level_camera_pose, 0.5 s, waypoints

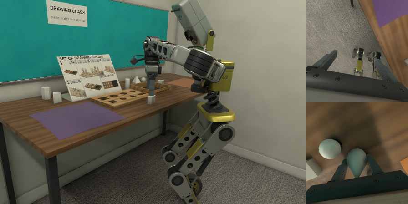R 8 408 1916, 0 100 0, 82 0 57, 55. L 1 251 967, 0 100 0, -11 0 99, 110. Base. Camera 437, 2 31 95, 100 -5 0
R502602729500600500582500557055 L500563492500600500489500599110 B500500500

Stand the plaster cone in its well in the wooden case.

R496585722500600500578500562045
